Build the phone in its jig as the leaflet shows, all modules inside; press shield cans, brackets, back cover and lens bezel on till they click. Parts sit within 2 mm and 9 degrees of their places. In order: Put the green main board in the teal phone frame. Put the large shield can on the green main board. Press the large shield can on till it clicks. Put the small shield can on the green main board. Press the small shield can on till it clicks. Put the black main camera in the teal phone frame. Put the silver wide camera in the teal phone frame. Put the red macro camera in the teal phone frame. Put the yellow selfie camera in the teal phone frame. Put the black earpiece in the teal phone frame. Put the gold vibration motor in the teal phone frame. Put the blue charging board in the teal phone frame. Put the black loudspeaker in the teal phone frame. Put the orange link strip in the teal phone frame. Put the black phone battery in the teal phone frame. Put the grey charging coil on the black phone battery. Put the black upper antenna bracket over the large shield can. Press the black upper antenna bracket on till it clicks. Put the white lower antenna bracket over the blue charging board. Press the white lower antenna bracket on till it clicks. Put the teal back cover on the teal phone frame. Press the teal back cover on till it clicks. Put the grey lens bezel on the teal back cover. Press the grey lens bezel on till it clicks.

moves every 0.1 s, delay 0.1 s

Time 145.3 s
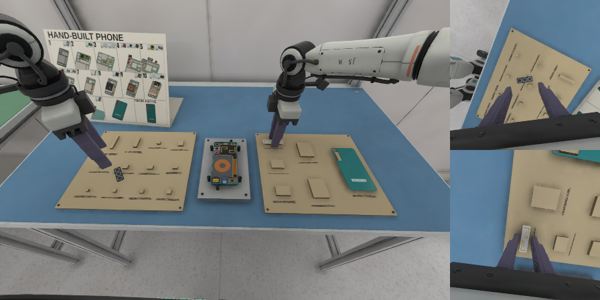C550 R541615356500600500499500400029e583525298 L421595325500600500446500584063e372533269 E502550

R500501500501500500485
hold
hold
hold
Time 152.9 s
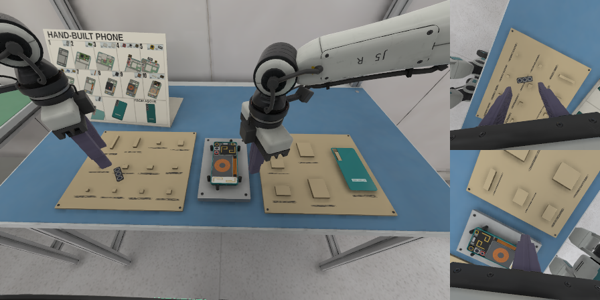C550 R521603320500600500535501406000e587510292 L421595325500600500446500584063e372533268 E502550

R542503506500482499540
R541502506500482499540
R541502505500481499540
R541502505500481500532e526505482
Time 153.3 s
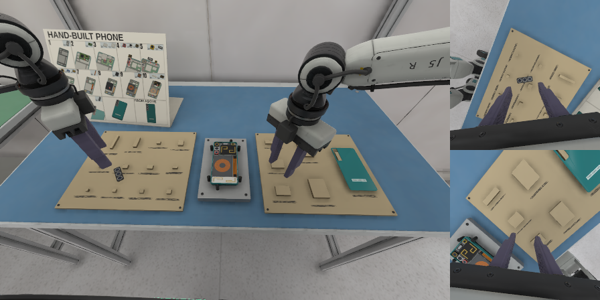C550 R540604322500600500560500420053e601513286 L421595325500600500446500584063e372533268 E502550

R541502506500481500500
R541502507500481499500
R542503506500482499500
R541502506500482499500
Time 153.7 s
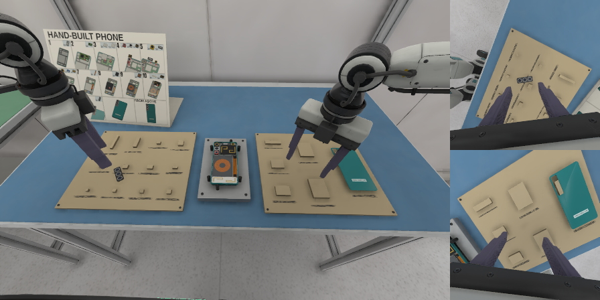C550 R558605325500600500581500441085e613516278 L421595325500600500446500584063e372533269 E502550

R541502506500481499500
R541502506500481500500
R541502505500481500500e514506483
R541503505500481499500e511504485
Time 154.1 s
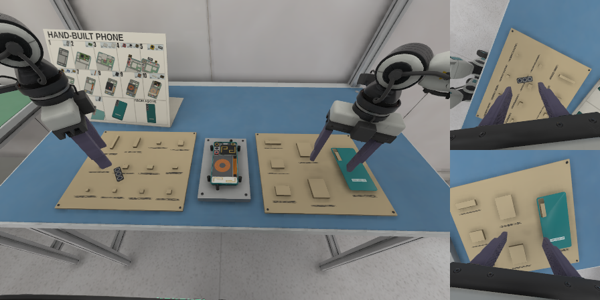C550 R576606327499600500594501466085e621521270 L421595325500600500446500584063e372533268 E502550

R538503506501483499500e509505488
R533504505501485499500
R522506503500489499500
R510507502500494499500
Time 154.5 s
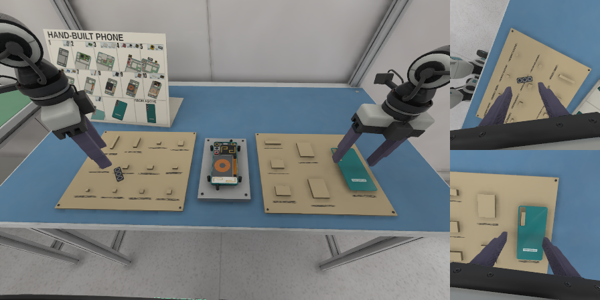C550 R592607329500600500600500492085e626523264 L421595325500600500446500584063e372533268 E502550

R503504501500497500500
hold
hold
hold
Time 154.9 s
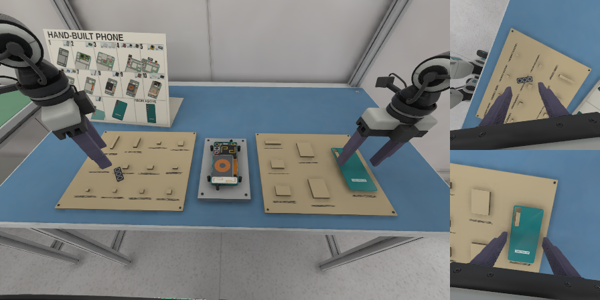C550 R595609330500600500600500498085e626525263 L421595325500600500446500584063e372533269 E502550

R500504500
R500508500
R500511499
R500510499
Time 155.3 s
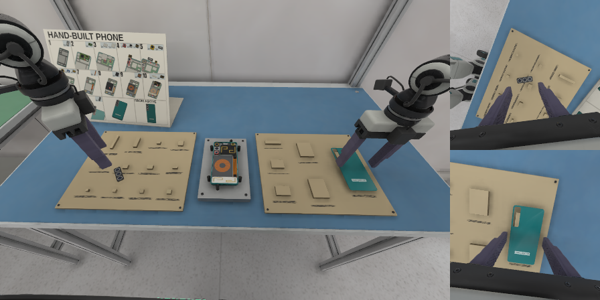C550 R595611330500600500600500498085e626525264 L421595325500600500446500584063e372533269 E502550

R500508500
R500506500
R500504500
hold
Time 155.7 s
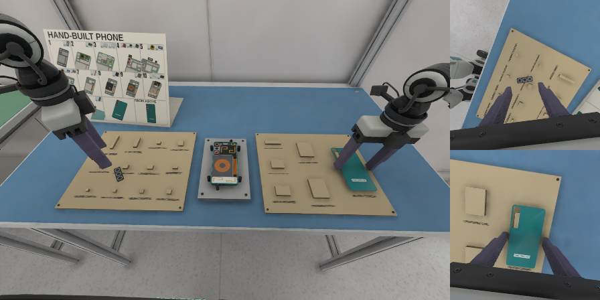C550 R595615330500600500600500498085e626526264 L421595325500600500446500584063e372533269 E502550

hold
R500500500500500500486
hold
hold
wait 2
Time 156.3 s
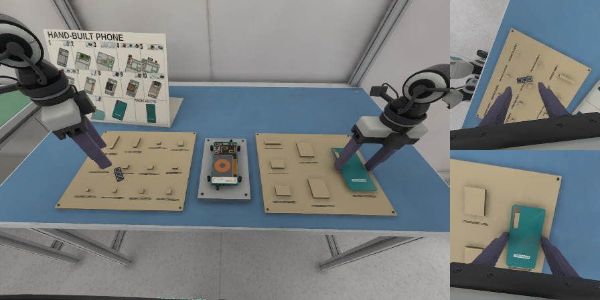C550 R595615330500600500600500498074e626527264 L421595325500600500446500584063e372533269 E502550

hold
R500500500500500500495
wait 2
R500494500
R497488500
R485484500
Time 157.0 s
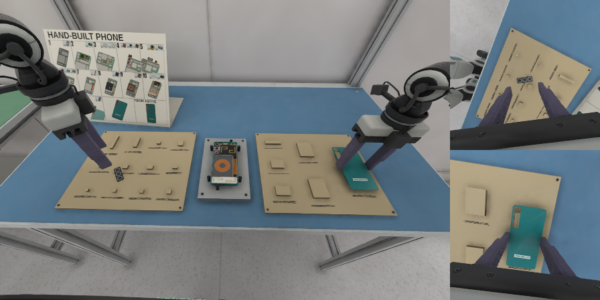C550 R595613330500600500600500498074e626526264 L421595325500600500446500584063e372533268 E502550

R471485501
R459488501e486487517
R452493501
R448496501
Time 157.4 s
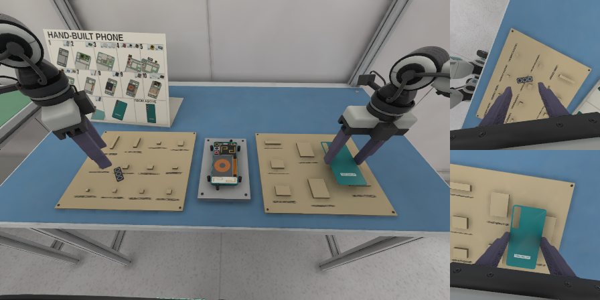C550 R584608330500600500600500498074e623522268 L421595325500600500446500584063e372533269 E502550

R447497501
R448498502
R448498502500499501500e471493525
R447497501e467492525
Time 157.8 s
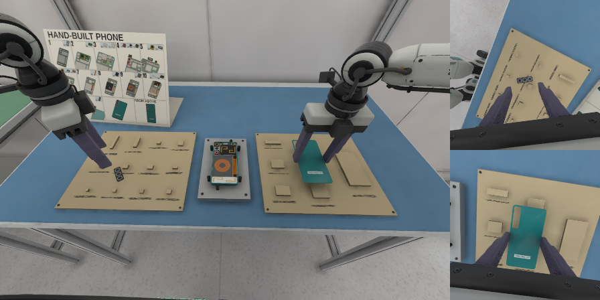C550 R558606331500600500600500498074e612519279 L421595325500600500446500584063e372533269 E502550

R448497501
R448498501
R448498502
R448497501
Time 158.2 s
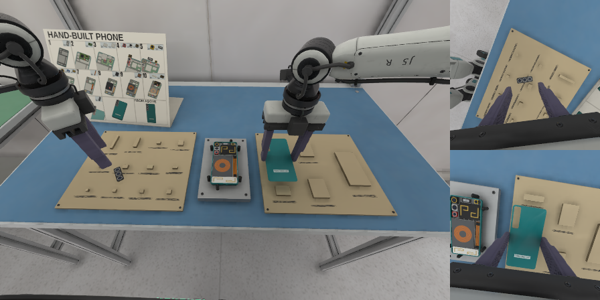C550 R535605331500600500600500498074e597517290 L421595325500600500446500584063e372533269 E502550

R448497501e459497516
R450498501
R452499502
R458500501
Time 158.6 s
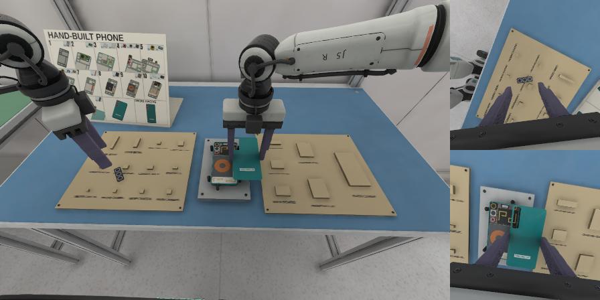C550 R513604332500600500600500498074e579517298 L421595325500600500446500584063e372533269 E502550

R467501501
R480505501
R491507500
R498505500
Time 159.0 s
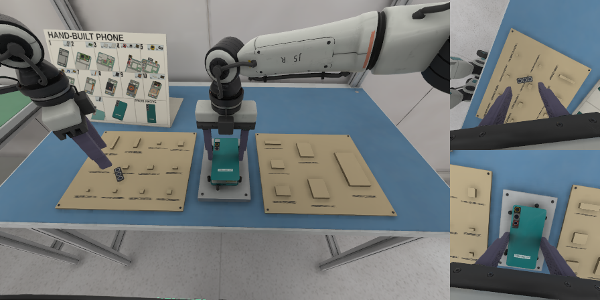C550 R500606332500600500600500498074e566519300 L421595325500600500446500584063e372533269 E502550

hold
R500500500
hold
R500500500
R501502500
R501504500
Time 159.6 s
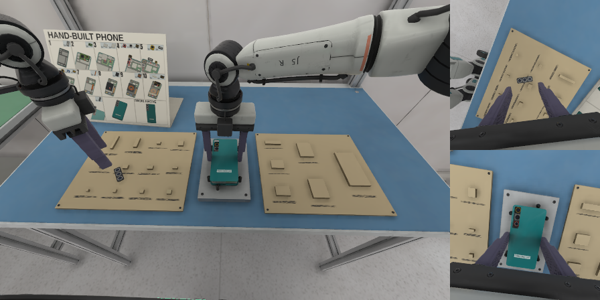C550 R500606332500600500600500498074e566520301 L421595325500600500446500584063e372533268 E502550

R501505500
R500505500
R500504500
R500502500500500500510
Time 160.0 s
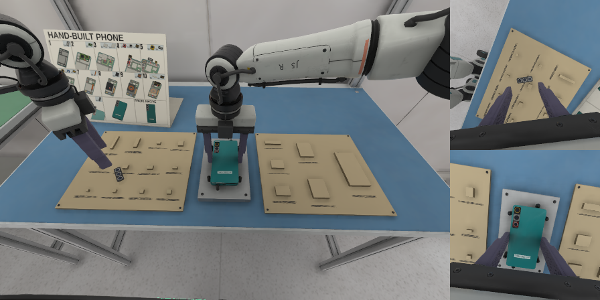C550 R500608332500600500600500498074e566521301 L421595325500600500446500584063e372533269 E502550

R500501500500500500506
hold
hold
hold
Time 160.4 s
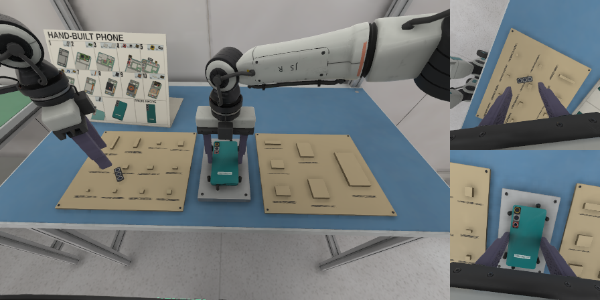C550 R500609332500600500600500498083e566521301 L421595325500600500446500584063e372533269 E502550

hold
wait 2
R500497500
R500495500500500500460
R500497500500500500460
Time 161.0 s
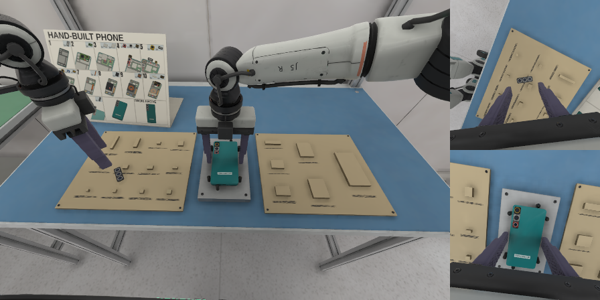C550 R500609332500600500600500498080e566521301 L421595325500600500446500584063e372533268 E502550

R500499500500500500460
hold
R500500500
R500500500500500500460
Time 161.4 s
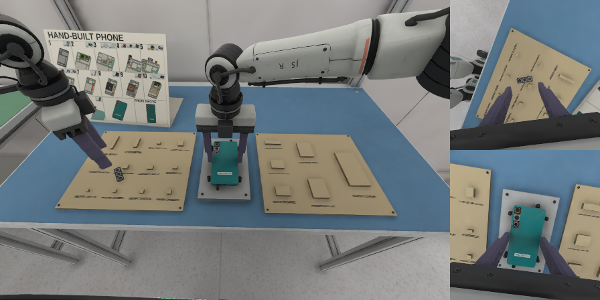C550 R500608332500600500600500498063e566521301 L421595325500600500446500584063e372533268 E502550

R500500500500500500460
R500500500500500500477
hold
hold
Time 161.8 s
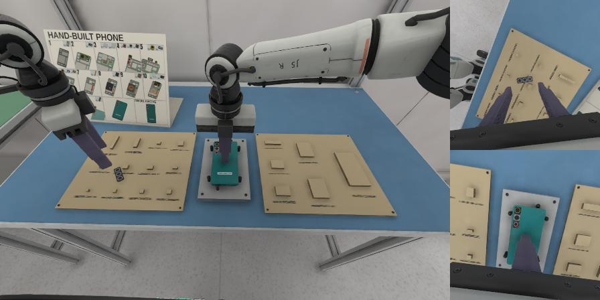C550 R500608332500600500600500498000e566521301 L421595325500600500446500584063e372533269 E502550

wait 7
R500501500
R500502500
hold
hold
hold
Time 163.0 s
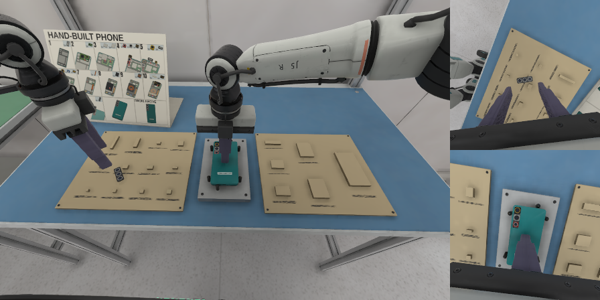C550 R500608332500600500600500498000e566521301 L421595325500600500446500584063e372533269 E502550

R500502499
R500505500
R500506500
R500509500
R500512500
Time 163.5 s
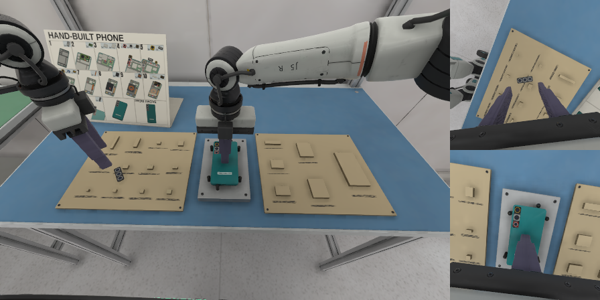C550 R500609333500600501600500498000e566521301 L421595325500600500446500584063e372533269 E502550

R500515500
R500516500
hold
hold
